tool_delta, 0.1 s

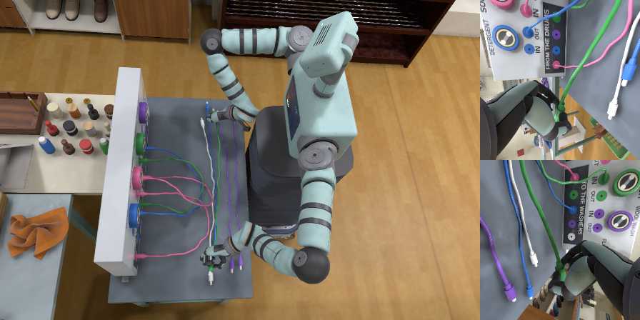R 50 1282 813, -20 77 61, -94 2 -33, 4, tips 15 27 90, 15 49 91, 5 38 53. L 56 1253 182, -12 77 -62, 98 0 -19, 5, tips 14 -26 90, 15 -50 91, 6 -38 53. Base. Camera 1382, 11 90 43, 99 -12 0

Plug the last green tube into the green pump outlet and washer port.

R483519479490500489496t501510496i502490495m500500500 L508469462510502512495t501490495i502510496m500500500 B500500500
